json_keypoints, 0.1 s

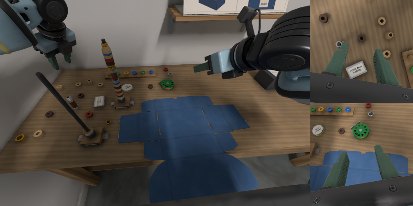R 535 -203 1041, 73 21 -65, 29 -96 1, 44. L 657 302 1017, 22 40 -89, 87 -49 0, 43. Base. Head -6 49. Camera 208 -9 1256, 66 -7 -75, -10 -99 0
{"right": {"points": [447.7, -228.8, 1119.2, 525.9, -172.3, 1041.0, 544.6, -233.8, 1041.7]}, "left": {"points": [629.9, 254.6, 1123.5, 684.1, 286.9, 1016.7, 629.3, 317.5, 1016.6]}, "base": [0.0, 0.0, 0.000], "head": [-0.101, 0.851]}

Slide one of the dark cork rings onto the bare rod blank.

{"right": {"points": [448.2, -228.1, 1119.0, 526.5, -171.6, 1040.7, 545.1, -233.1, 1041.4]}, "left": {"points": [634.5, 272.4, 1099.4, 688.0, 290.4, 989.0, 638.3, 328.8, 989.0]}, "base": [-0.1, 0.0, 0.000], "head": [-0.101, 0.849]}
